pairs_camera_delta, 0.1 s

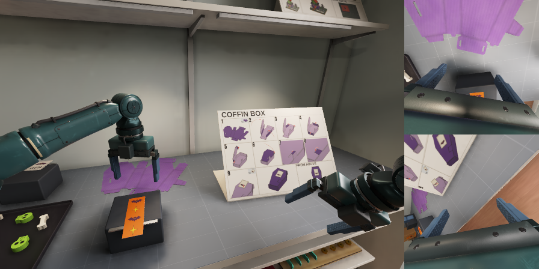R 260 188 417, -38 60 71, 81 59 -6, 110. L -194 122 520, 0 95 32, 99 3 -10, 110. Base. Head 3 19. Camera 1224, 0 -95 -32

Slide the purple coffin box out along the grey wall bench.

R: position x=+0 y=+0 z=+0 | L: position x=-3 y=+20 z=+40 rotation rx=+0.3 ry=+0.0 rz=+0.0 | base forward=+0 left=+0 turn_left=+0.0
